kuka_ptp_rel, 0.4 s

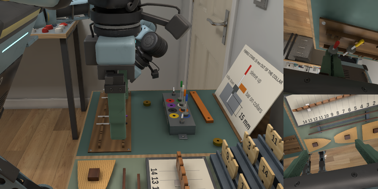R joints 5 132 35 109 127 -82 37, 445 -319 1085, 0 0 -100, 0 -100 0, 110. L joints 124 40 -111 97 128 -97 54, 386 214 878, -69 -2 -72, 2 -100 0, 3. Torso joints 381. Base. Camera 472 -709 1303, 2 90 -44, 100 -2 0

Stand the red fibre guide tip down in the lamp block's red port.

R: PTP_REL {A1 -0.12, A2 0.16, A3 0.07, A4 -0.14, A5 0.07, A6 0.01, A7 -0.01}
L: PTP_REL {A1 9.61, A2 -1.05, A3 2.77, A4 7.96, A5 -11.25, A6 9.94, A7 8.79}
L: GRIP(0.5)
